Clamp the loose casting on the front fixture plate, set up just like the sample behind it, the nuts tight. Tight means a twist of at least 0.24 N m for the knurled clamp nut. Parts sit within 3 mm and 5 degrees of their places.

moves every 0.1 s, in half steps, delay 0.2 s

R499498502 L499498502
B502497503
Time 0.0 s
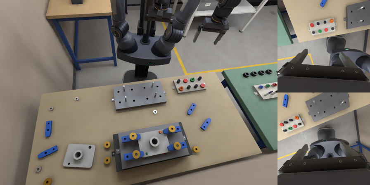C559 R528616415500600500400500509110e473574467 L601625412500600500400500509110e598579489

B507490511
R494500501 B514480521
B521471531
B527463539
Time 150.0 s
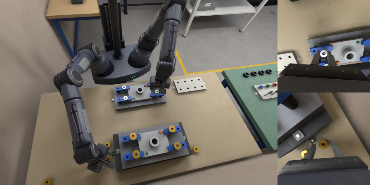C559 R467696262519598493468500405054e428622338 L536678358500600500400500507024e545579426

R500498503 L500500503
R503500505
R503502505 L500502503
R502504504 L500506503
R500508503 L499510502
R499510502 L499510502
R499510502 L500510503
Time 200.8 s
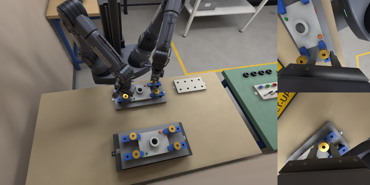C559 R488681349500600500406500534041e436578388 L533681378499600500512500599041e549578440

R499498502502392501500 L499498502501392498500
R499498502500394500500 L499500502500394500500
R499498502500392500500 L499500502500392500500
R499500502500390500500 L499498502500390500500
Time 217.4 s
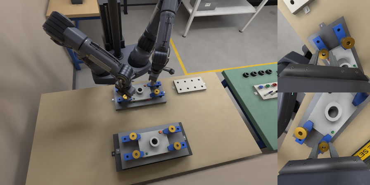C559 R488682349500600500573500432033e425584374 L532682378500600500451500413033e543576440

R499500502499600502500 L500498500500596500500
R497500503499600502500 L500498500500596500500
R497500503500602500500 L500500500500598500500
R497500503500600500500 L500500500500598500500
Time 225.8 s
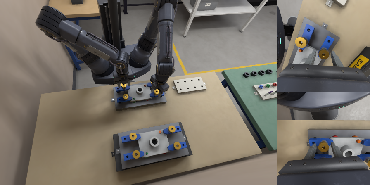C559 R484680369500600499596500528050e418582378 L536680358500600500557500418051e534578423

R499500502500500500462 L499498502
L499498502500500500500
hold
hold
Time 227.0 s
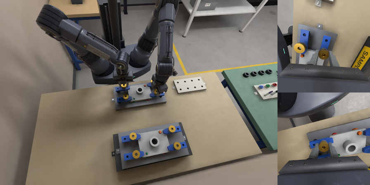C559 R484680369500600500600500494032e418581380 L536681358500600500525500403033e536578423

R499500502500608500500 L499498502500610500500
R499500502500608500500 L499498502500610500500
R499500502500606500500 L499498502500608500500
R499500502500608500500 L499498502500608500500
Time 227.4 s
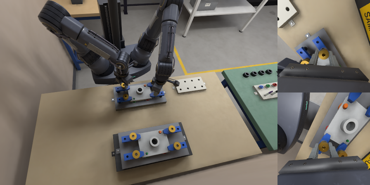C559 R484681369500600500572500431032e420579383 L536681358500600500455500411033e542579424

R499500502500608500500 L499498502500610500500
R499500502500606500500 L499498502500610500500
R497500503500608500500 L499498502500610500500
R497500503500608500500 L499498502500610500500
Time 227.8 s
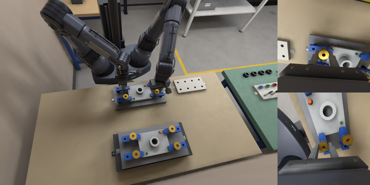C559 R484681369500600500490500401032e422578386 L536681358500600499402500482033e546580424

R497500503500606500500 L499498502500610500500
R497500503500606500500 L499498502500608500500
R497500503500608500500 L499498502500610500500
R497500503500608500500 L499498502500610500500
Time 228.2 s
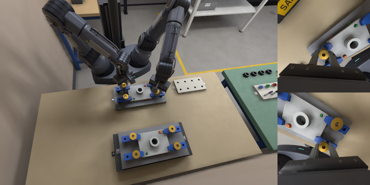C559 R484681369500600500421500438032e423577389 L536681358500600500420500561033e550581424

R497500503502606501500 L499498502500608500500
R499500504502608501500 L499498502500610500500
R500500503500610500500 L499498502500612500500
R500500503500606500500 L499498502500608500500
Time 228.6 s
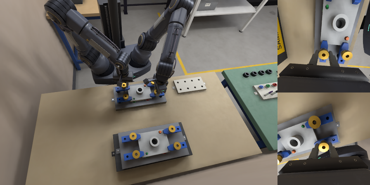C559 R484681369500600500401500514032e425576391 L536681358499600500490500600033e554583424

R500500503500606500500 L499498502500608500500
R500500503500606500500 L499498502500610500500
R500500503500600500510 L499498502500602500510
R500500503500568500509 L499498502500570500508
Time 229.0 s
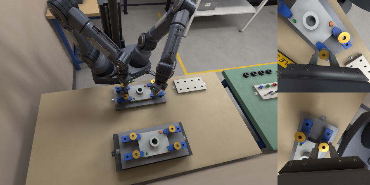C559 R484681369500600500443500582032e427575394 L536681359500600500567500574033e558585424

R500500503500522500500 L499498502500522500500
R500500503500464500500 L499498502500462500500
R499500502500414500500 L499500502500414500500
R497498500500392500500 L499500502500394500500
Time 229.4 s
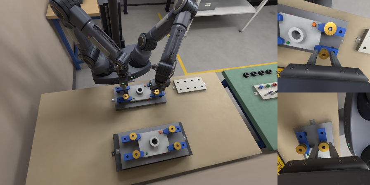C559 R484681369501600500489500599040e428575396 L536681358500600500595500532043e561586424

R497498500500394500500 L499498502500394500500
R499498502500394500500 L499498502500394500500
R499498502500390500500 L499498502501390498500
R499500502500390500500 L499500502501390498500
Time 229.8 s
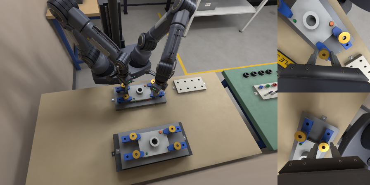C559 R484681369500600500426500568041e426576394 L536681358499600500550500587041e557584424

R499500502500392500500 L499498502498392499500
R499500502500390500500 L500498503498390499500
R499498502500390500500 L499498504500390500500
R499498502500394500500 L499500502500394500500
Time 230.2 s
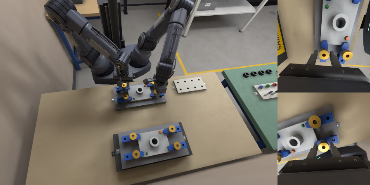C559 R484681369500600500400500493041e425577390 L536681358500600500471500596041e553583424

R499500502500392500500 L499500502500392500500
R499500502500390500500 L499498502500390500500
R499498502500390500500 L499498502500390500500
R499498502500394500500 L499498502500394500500e476492498
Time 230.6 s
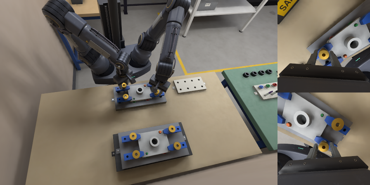C559 R484681369500600500437500422041e423578388 L536681358500600500410500544041e549581424

R500500503500390500500 L499500502500390500500
R499500502500392500500 L499500502500392500500
R499498502500394500500 L500498503500394500500
R499498502500392500500 L499498502500392500500
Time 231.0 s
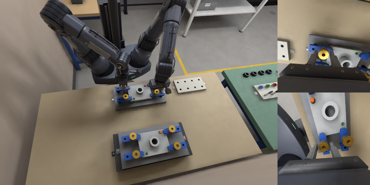C559 R484681369500600500516500401041e421579384 L536681358500600500407500463041e544580424

R499500502498390499500 L499498502500390500500
R499500502500392500500 L499498502498392499500
R500500503500392500500 L499500502498392499500
R500498503500394500500 L500500503500394500500
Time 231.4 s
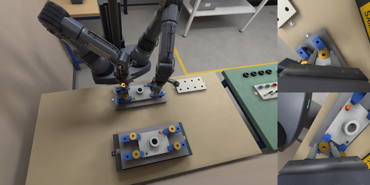C559 R484681369500600500583500444041e419580382 L536681358500600500463500407041e540579423

R499498502500394500500 L500498503500394500500
R499500502500390500500 L499498502500390500500
R499500502500390500500 L499500502500390500500
R499500502501394498500 L499500502500394500500
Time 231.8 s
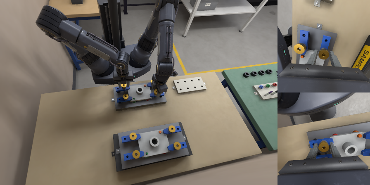C559 R484681369500600500598500522041e418582378 L536681358500600500542500409041e535578423

R500498503501400498481 L499498502500400500481
R500498503500434500500 L499498502500434500500
R499500502500470500500 L500498503498470499500
R500500500
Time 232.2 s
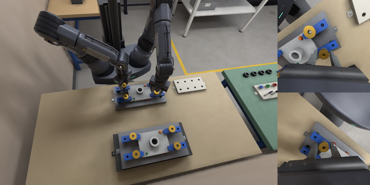C559 R484681369501600500552499585041e416584374 L536681358500600501595500468041e528577422

R500498503500498500500 L499498504500498500500
R500498503
hold
hold
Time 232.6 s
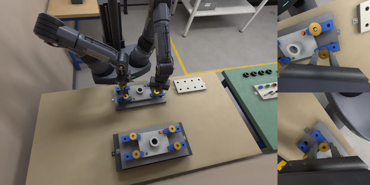C559 R484681369500600501540499592041e416585373 L536681358500600500598500481033e527577422

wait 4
R500498503
hold
hold
R500498503498544499500 L499498504500546500500
R500500503498590499500 L499498504500592500500
R500500503500608500500 L500500503500608500500
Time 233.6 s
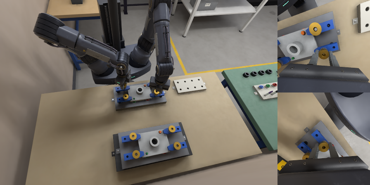C559 R484681369500600501540499592032e416585373 L536681358500600500598500481033e527577422

R500500503500608500500 L500500503500610500500
R500500503500604500500 L500500503500606500500
R500500503499604502500 L500500503500606500500
R500500503499608502500 L500500503500608500500
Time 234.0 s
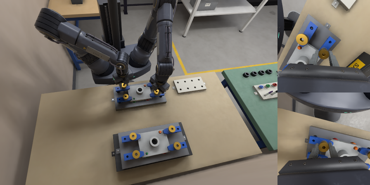C559 R484681369501600500591499541032e417582377 L536681358500600500560500420033e533578423

R500500503500606500500 L500500503500606500500
R500500503500608500500 L500500503500608500500
R500500503500608500500 L499500502500608500500
R500500503500608500500 L500500500500608500500
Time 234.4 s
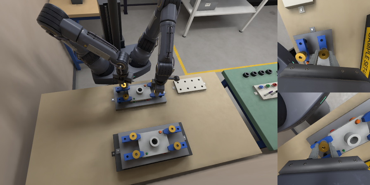C559 R484681369500600499593499463032e419580381 L536681359500600500484500401033e539578424

R500500503500610500500 L500500500500608500500
R500500503500606500500 L500500500500606500500
R500500503500606500500 L500500500500606500500
R499500504500608500500 L500500500500606500500
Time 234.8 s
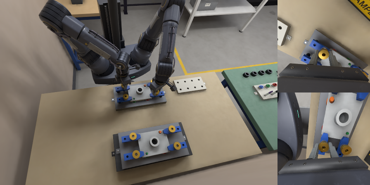C559 R484681369500600499546499411032e421579384 L536681359500600500423500436033e544579424

R499500504500608500500 L500500500500608500500
R499500504500606500500 L499500502500608500500
R499500504500608500500 L497500500499608502500
R499500504500608500500 L497500500499606502500
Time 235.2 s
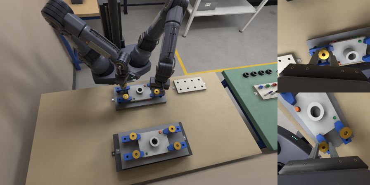C559 R484681369500600500458500409032e423578387 L536681359500600500402500521033e548581424

R499500504500608500500 L497500500500606500500
R499500504500606500500 L497500500500608500500
R499500504500604500500 L497500500499606502500
R499500504500608500500 L497500500499608502500
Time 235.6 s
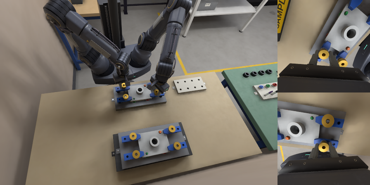C559 R484681369500600500405500469032e424577389 L537681359500600500448500586033e552582424

R501500506500608500500 L497500500500608500500
R502500504500608500500 L496500502500608500500
R502500504500606500500 L497500503500606500500
R502500504500606500500 L497500503502606501500
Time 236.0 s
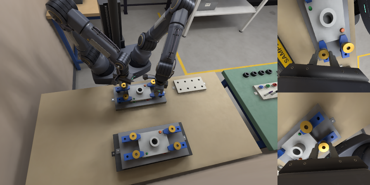C559 R484681369500600500412500547032e426576392 L537681358500600500527500596033e556584424

R502500504500600500510 L497500503502600501510
R502498504500568500509 L497498503500568500508
R500498503500522500500 L497498503500522500500
R500498503500464500500 L497498503500464500500
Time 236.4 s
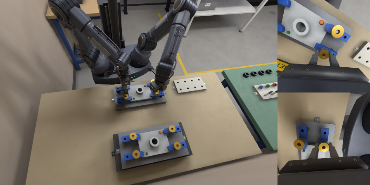C559 R484681369500600500470500595032e428575396 L536681358500600500587500550033e560586424

R500500503500414500500 L499500502500414500500
R499500502500392500500 L499500502500392500500
R499500502500390500500 L499498502500390500500
R499498502500392500500 L499498502500392500500
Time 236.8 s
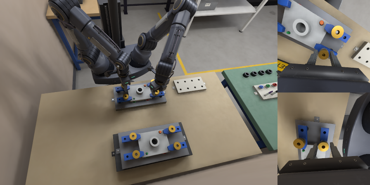C559 R485681369500600500453500588042e428575395 L536681359500600500576500565041e559585424

R499498502500392500500 L499500502500392500500
R499498502500392500500 L499498502500392500500
R499500502500390500500 L499498502500390500500
R499500502500390500500 L499498502500390500500
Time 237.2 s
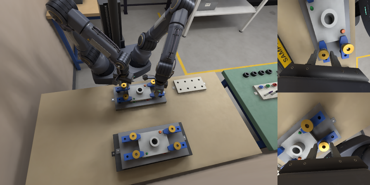C559 R485681369500600500403500524041e426576391 L536681359500600500503500600041e555583424

R499500502500390500500 L499498502500390500500
R499498502500392500500 L499498502500392500500
R499498502500390500500 L499500502500390500500
R499500502500392500500 L499500502500392500500
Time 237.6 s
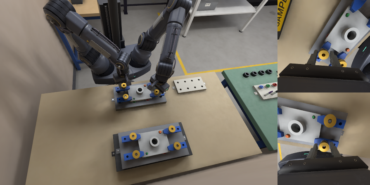C559 R485681369500600500416500445041e424577388 L536681358500600500428500570041e551582424

R499500502500390500500 L500498503500392500500
R499500502500394500500 L499498502500394500500
R499498502500392500500 L499498502500390500500
R499498502500392500500 L499500502500392500500
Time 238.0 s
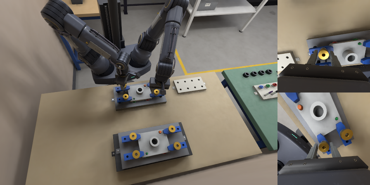C559 R485681369500600500484500401041e422578385 L536681358500600500400500494041e547580424

R499500502500390500500 L499500502500392500500
R499500502500390500500 L499498502500390500500
R500500503500390500500 L499498502500390500500e470494496
R500498503500390500500 L500498503500390500500
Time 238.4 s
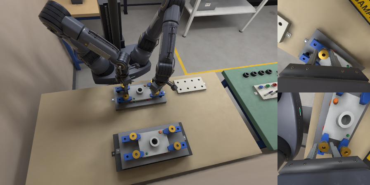C559 R485681369500600500553500415041e420580382 L536681358500600500429500430041e543579424

R499498502500392500500 L499500502500392500500
R499500502498392499500 L499500502500392500500
R499500502498390499500 L499498502500390500500
R499500502500390500500 L500498503500390500500
